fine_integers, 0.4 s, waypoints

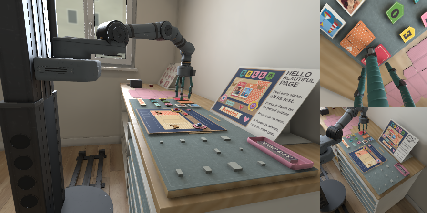R 658 243 45, 0 0 -100, -100 -1 0, 81. Base. Camera 220 -791 251, 26 93 -25, 97 -25 7
65838,24280,4501,22315,-22021,6,8083,0,0,0

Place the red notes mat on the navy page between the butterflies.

65826,24265,3885,22244,-22227,-38,8042,5,-54,-2
